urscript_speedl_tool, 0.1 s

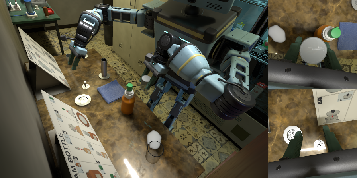R -292 517 721, -37 88 -29, -61 0 79, 45. L 101 459 546, -36 91 -19, -46 0 89, 44. Base. Camera 1524, 7 67 74, 99 -11 0

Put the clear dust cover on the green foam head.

speedl(in_tool([0.000, 0.000, 0.000, 0.00, 0.00, 0.00]), a=5) # right
rq_move(150) # right
speedl(in_tool([0.046, 0.063, 0.029, 0.00, 0.00, 0.00]), a=5) # left
rq_move(175) # left
set_base([0.000, 0.000, 0.00])
